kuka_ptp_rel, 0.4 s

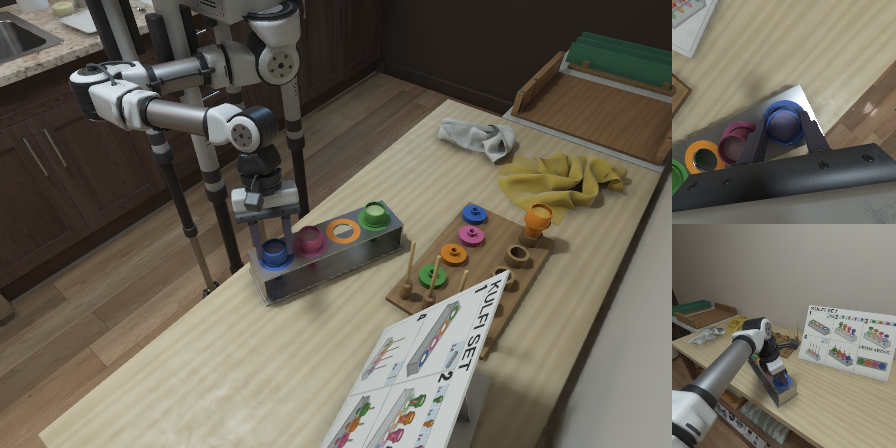R joints 114 92 -84 132 -101 82 55, 536 -306 954, 27 -20 -94, -59 -81 0, 43. Torso joints 648. Base. Camera 970 -626 1553, -46 53 -71, 76 65 -2

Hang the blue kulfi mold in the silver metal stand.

PTP_REL {A1 0.01, A2 0.20, A3 0.43, A4 -0.04, A5 0.45, A6 0.16, A7 -0.07}
GRIP(55.0)
